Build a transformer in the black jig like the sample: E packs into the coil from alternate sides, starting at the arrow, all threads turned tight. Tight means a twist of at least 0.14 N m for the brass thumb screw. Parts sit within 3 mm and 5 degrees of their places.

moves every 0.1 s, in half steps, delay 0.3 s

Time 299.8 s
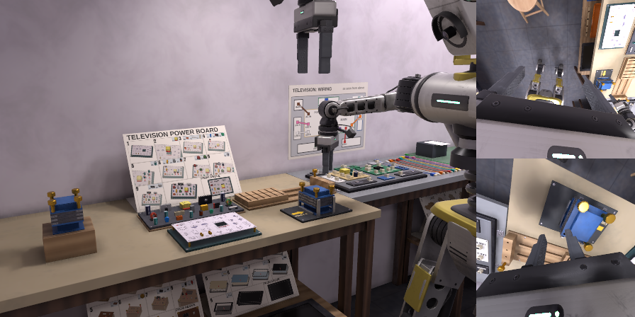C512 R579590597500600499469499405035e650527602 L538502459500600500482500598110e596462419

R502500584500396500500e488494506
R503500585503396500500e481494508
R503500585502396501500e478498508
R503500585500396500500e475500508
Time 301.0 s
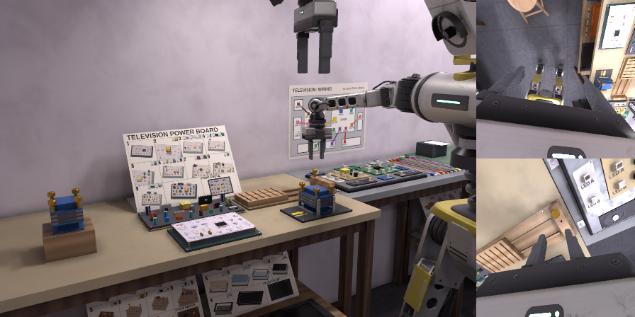C512 R580591649500600500597500524035e637525606 L538502459500600500482500598110e596462419

hold
hold
hold
R501516498
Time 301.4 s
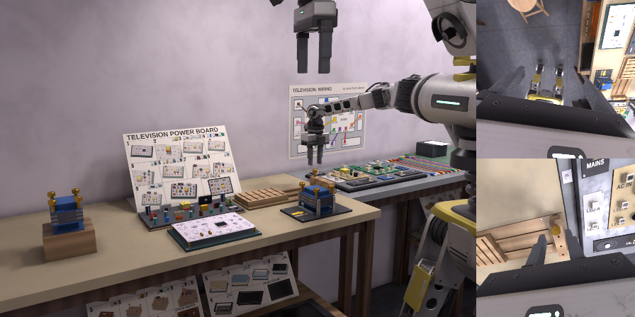C512 R580598654500600500589500545035e631525607 L538502459500600500482500598110e596463419

R501532498
R500538500
R498532499
R500518500
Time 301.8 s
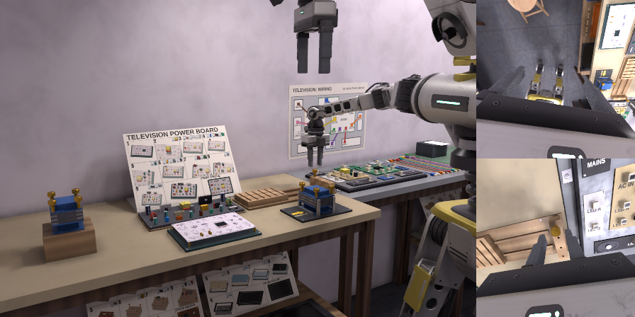C512 R580600654500600500589500545035e631526607 L538502458500600500482500598110e596463419

R500506500
R500500500501500498500
hold
R500500500500500500475
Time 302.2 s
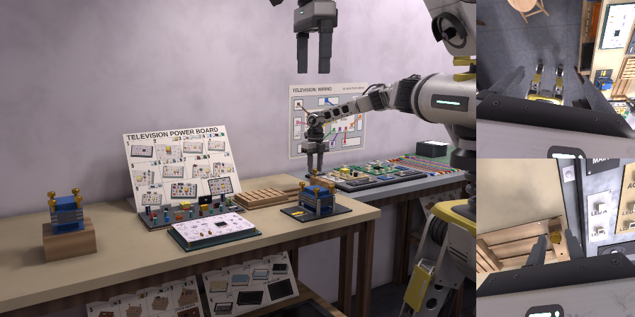C512 R580606654500600500589500545035e629526607 L538502459500600500482500598110e596463419

hold
hold
hold
hold
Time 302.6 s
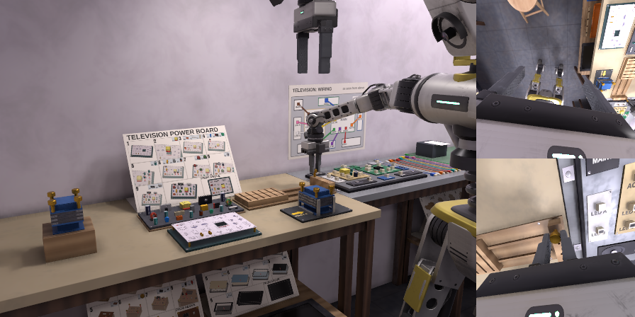C512 R580606654500600500589500545019e629526607 L538502459500600500482500598110e596463419

hold
R500474500e513502497
R500444500e520498498
R501412498e525490497
R499396492500496500500e524482499
R491414460500478500500e536490493
R484448421500458500500
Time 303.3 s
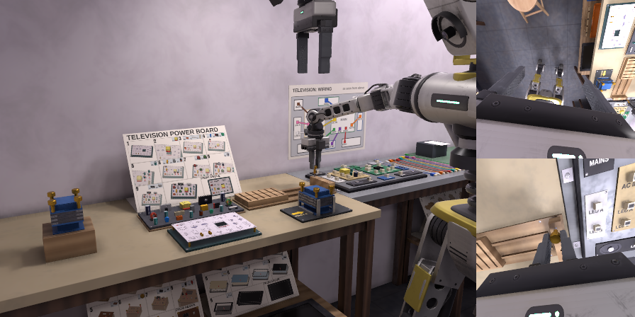C512 R580600654500600500589500545018e631526607 L538502459500600500482500598110e596462419

R479476393500444500500
R477494382498436499500
R475504375498434499500e521502494
R475504375498434499500e514504496
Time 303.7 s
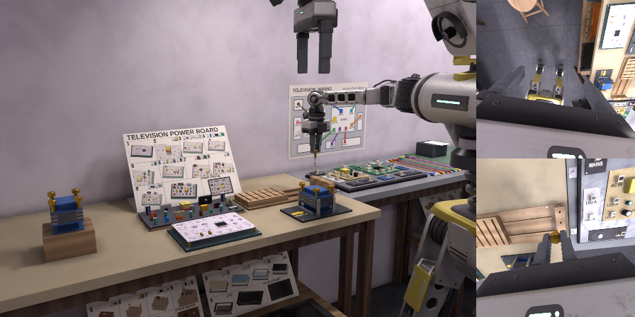C512 R578583645500600501581500558018e639524606 L538502459500600500482500598110e596462419

R475504375497434500500e504504498
R477504376497434500500e490500502
R476508386497440500500e482494506
R481516402498450499500e474498507
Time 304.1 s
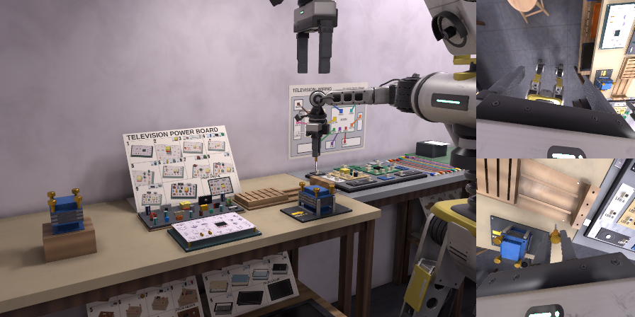C512 R574582617500600501541499591018e645524604 L538502459500600500482500598110e596462419

R487530436498470499500
R494538469497486500500
R499528492
R500510497
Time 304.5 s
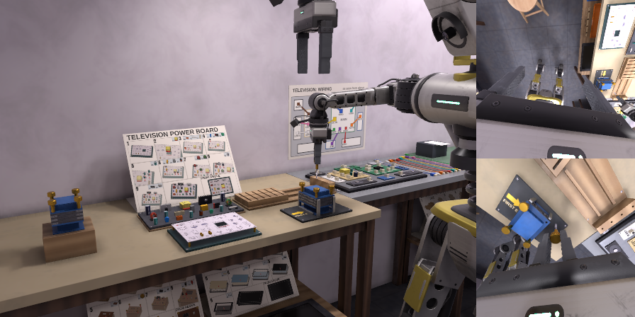C512 R570584597500600501506499600018e642523605 L538502458500600500482500598110e596462419

hold
hold
hold
R499504502
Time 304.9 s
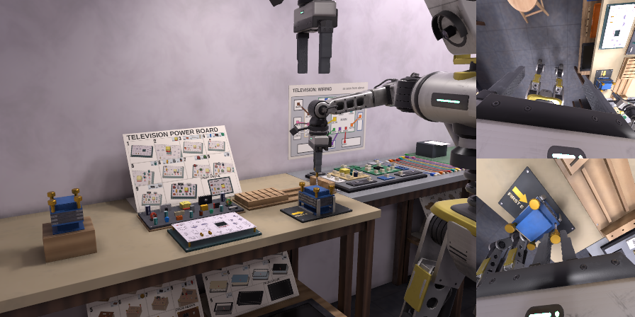C512 R570589593500600500499500600018e640523606 L538502459500600500482500598110e596462419

R499510502
R497512500
R500512500
R500512500
R500512500
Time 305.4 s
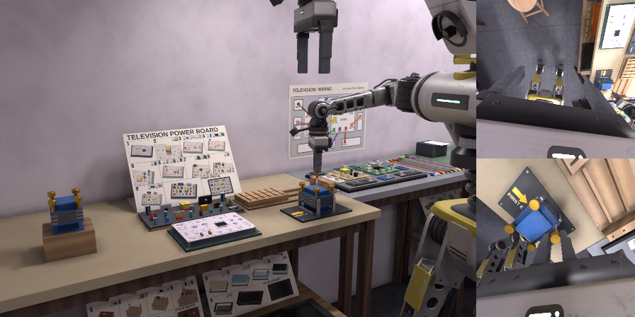C512 R569590593500600500499500600018e639523606 L538502459500600500482500598110e596462419

R500510500
R500510500
R500510500
R500512500
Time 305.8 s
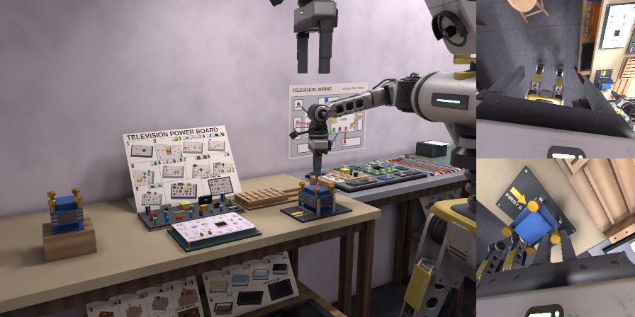C512 R569593593500600500499500600018e639522606 L538502459500600500482500598110e596462419

R500512500
R498512499
R500510500
R500510500
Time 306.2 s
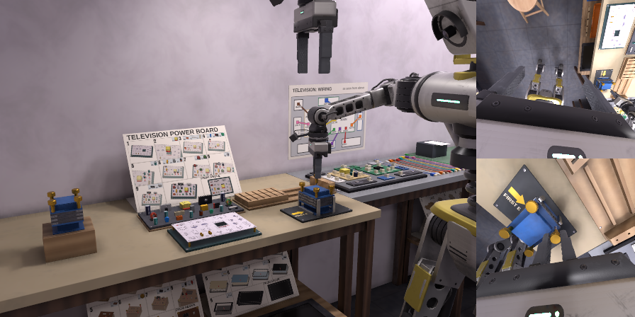C512 R569595593500600500499500600018e638522606 L538502459500600500482500598110e596462419

R500512500
R500512500
R500510500e497504500
Re500506500
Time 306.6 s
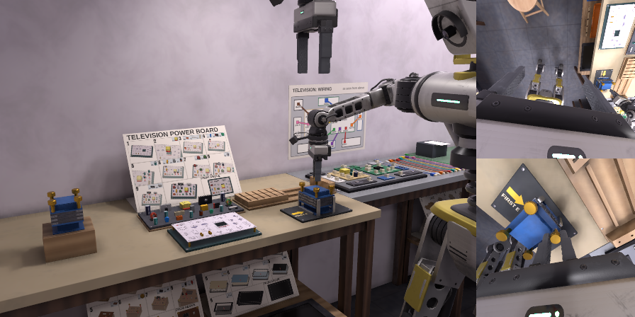C512 R569598593500600500499500600018e637522606 L538502459500600500482500598110e596462419

R500500500
hold
hold
hold
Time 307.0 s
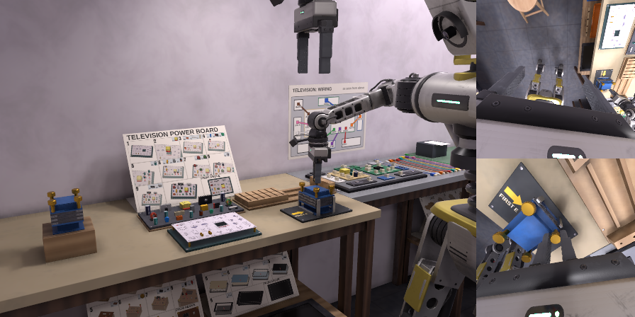C512 R569599593500600500500500600018e637523606 L538502458500600500482500598110e596462419

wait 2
R498500499500550500500
R498500499500600500500
R498500499500622500500e503502500
R498500499500622500500
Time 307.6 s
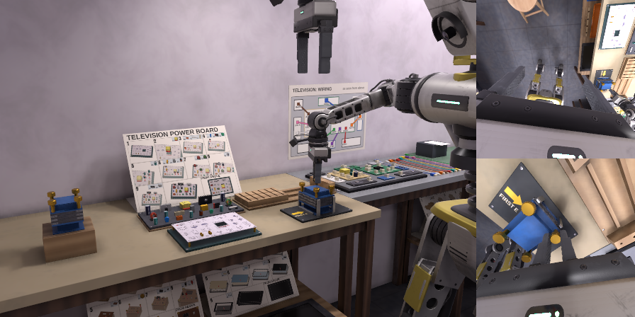C512 R569599593500600500503500600018e637523606 L538502459500600500482500598110e596462419

R498500499500624500500e498510499
R498500499500624500500
R498500499500624500500e503506500
R498500499500624500500
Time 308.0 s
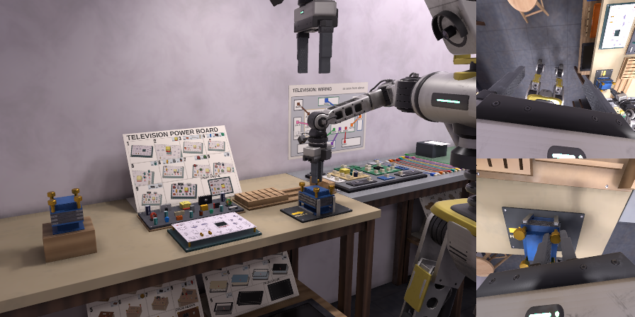C512 R569599593500600500578500562018e637523606 L538502459500600500482500598110e596462419

R498500499500624500500e501512498
R498500499500624500500
R498500499500624500500e506508499
R500500500500622500500
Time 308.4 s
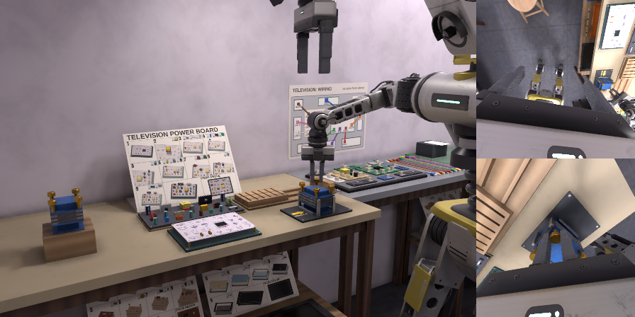C512 R569599593500600500594500466018e637525606 L538502459500600500482500598110e596462419

R498500499500622500500e504514498
R498498499500624500500
R498498499500624500500e504512498
R498498499500624500500
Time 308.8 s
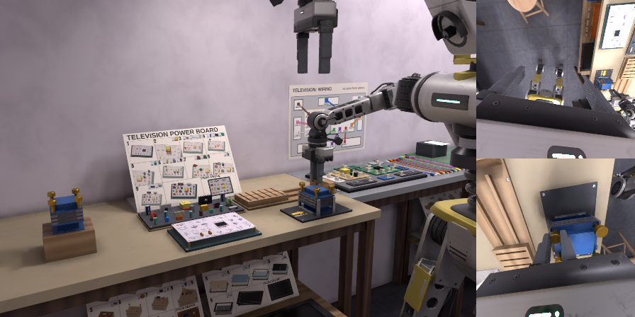C512 R569599593500600500543500410018e637526606 L538502459500600500482500598110e596462419

R498498499500624500500e504512498
R498498499500624500500
R498498499502624501500e504510498
R498498499502624501500e503514497
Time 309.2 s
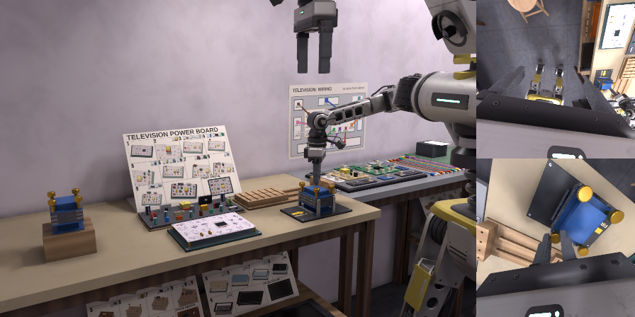C512 R569599593500600500455500410018e638528606 L538502459500600500482500598110e596462419

R498498499500624500500
R498498499500624500500e501510498
R498498499500622500500e503516497
R498498499500622500500
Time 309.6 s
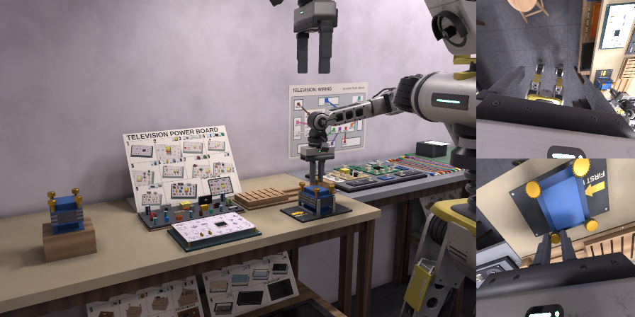C512 R569599593500600500400500491018e639531605 L538502459500600500482500598110e596462419

R498498499500624500500e503514497
R498498499500616500500
R498498499499574502500
R498498499499528502500
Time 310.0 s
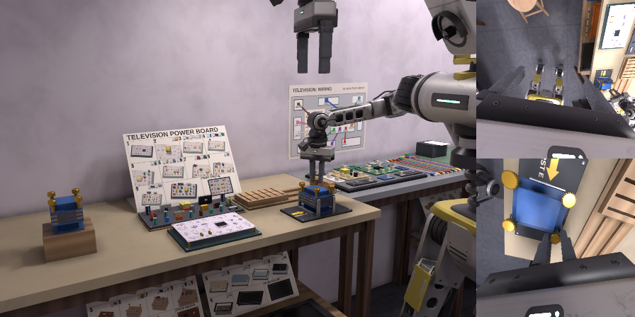C512 R569599593500600500423500563018e639533605 L538502459500600500482500598110e596462419

hold
R498498499500500500500
hold
hold
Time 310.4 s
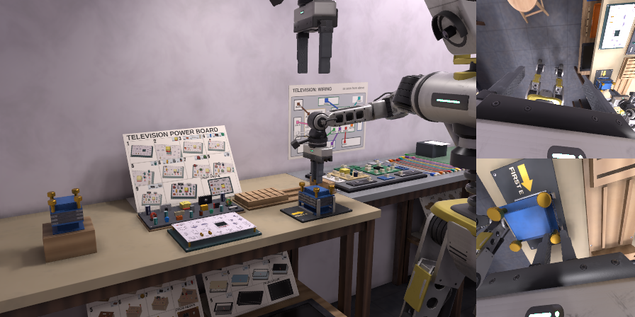C512 R569599593500600500458500591018e640534604 L538502459500600500482500598110e596462419

R498498499500500500510
hold
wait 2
R502500501500492500500e504506498
R500500500500450500500e500500500
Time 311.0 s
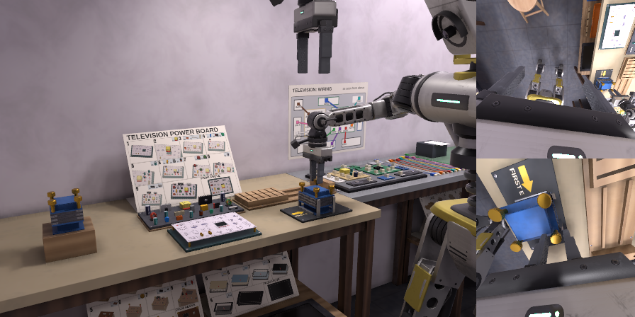C512 R569599593500600500458500591028e639534604 L538502458500600500482500598110e596462419

R500502500500406500500
R500502500500382500500e495486503
R502500501500378500500
R500500500500378500500e500488503
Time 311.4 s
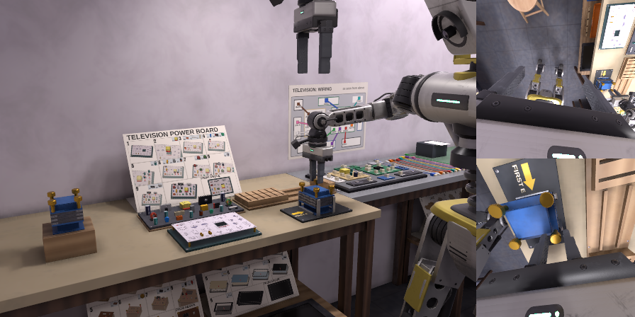C512 R569599593500600500445500584028e640535604 L538502459500600500482500598110e596462419

R501500498500378500500
R500500500500376500500e499492502
R500500500500376500500
R500500500500378500500e499492502
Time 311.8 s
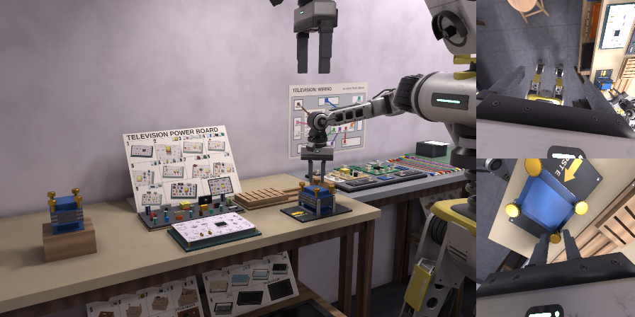C512 R569599593500600500401500512028e639531605 L538502459500600500482500598110e596462419

R500500500500378500500
R500500500500378500500e499492502
R500500500500376500500
R500500500500376500500e502494501
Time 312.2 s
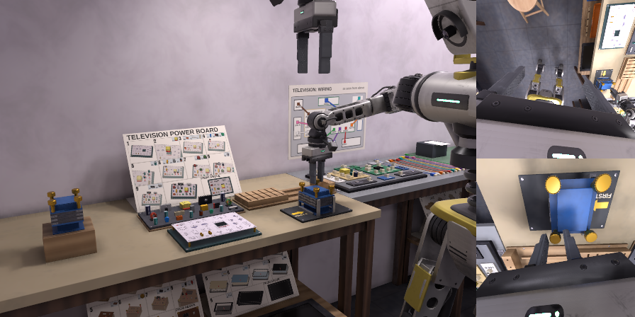C512 R569599593500600500428500430028e638529605 L538502459500600500482500598110e596462419

R500500500500378500500
R500500500500378500500e497496500
R500500500500378500500
R500500500500378500500e502492501
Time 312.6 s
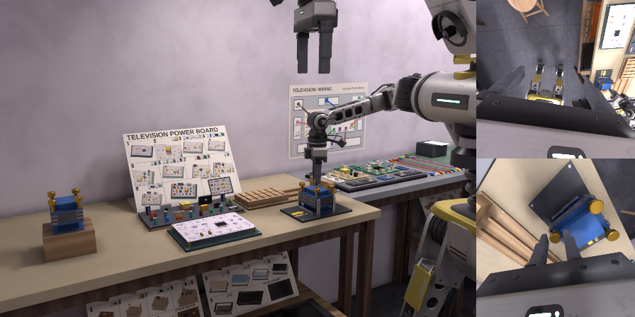C512 R569599593500600500510500401028e638527606 L538502458500600500482500598110e596462419

R500500500500376500500
R500500500500376500500e497496500
R500500500500378500500
R500500500500378500500e497496500
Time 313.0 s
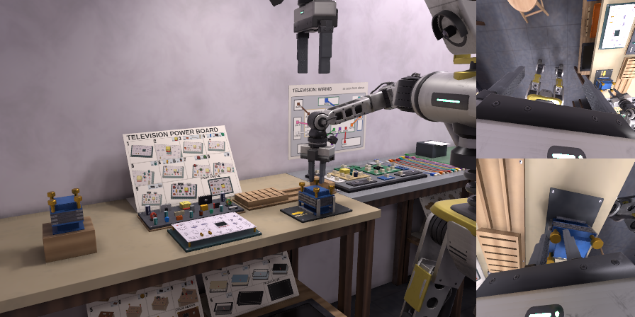C512 R569599593500600500584500445028e637525606 L538502459500600500482500598110e596462419

R500500500500378500500
R500500500500378500500e497496500
R500500500501378498500
R500500500501376498500e499494502
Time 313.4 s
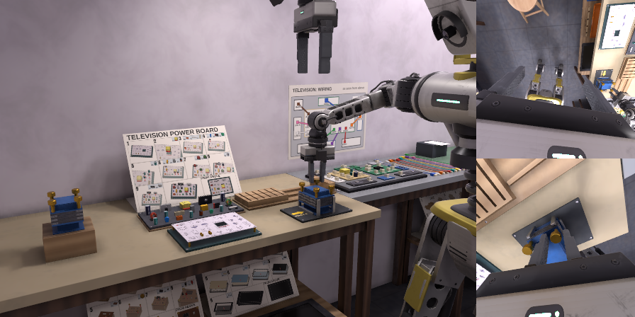C512 R569599593500600500595500531028e637524606 L538502459500600500482500598110e596462419

R500500500500384500500
R500500500500426500500
hold
hold
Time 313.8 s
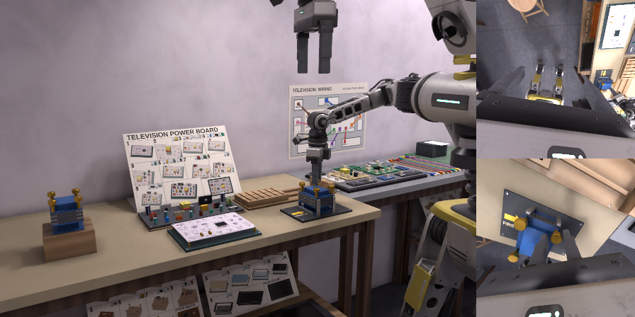C512 R569599593500600500525500597028e636522606 L538502459500600500482500598110e596462419

hold
R502500501500500500482
hold
hold
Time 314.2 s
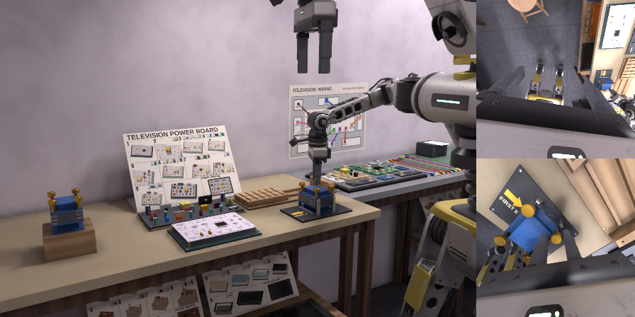C512 R569599593500600500503500600028e636521606 L538502459500600500482500598110e596462419

hold
R500500500498528499500
R500500500498576499500e498508499
R500500500500610500500
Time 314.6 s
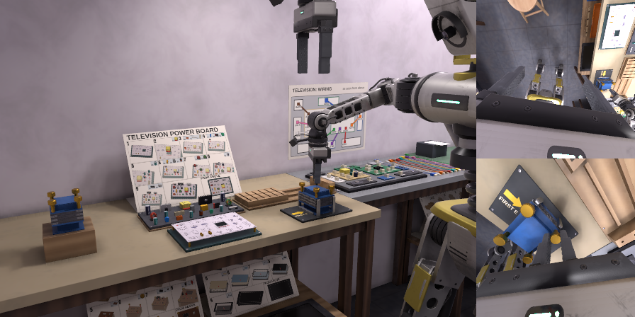C512 R569599593500600501503500600018e636521606 L538502459500600500482500598110e596462419

R501500498500620500500e501510498
R500500497500622500500
R500500497500624500500e506508499
R500500497500624500500
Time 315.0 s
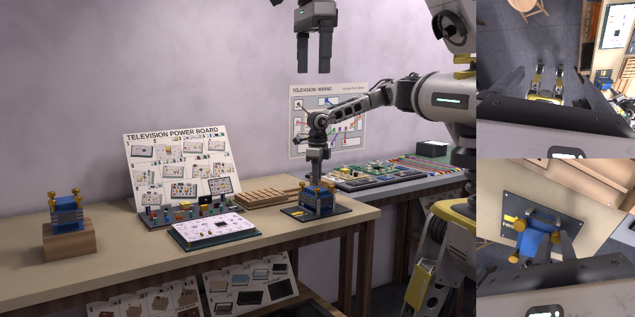C512 R569599593500600500557500582018e636522606 L538502459500600500482500598110e596461419

R500500497500624500500e501510498
R498500499500624500500
R498500499500624500500e506508499
R498500499500622500500
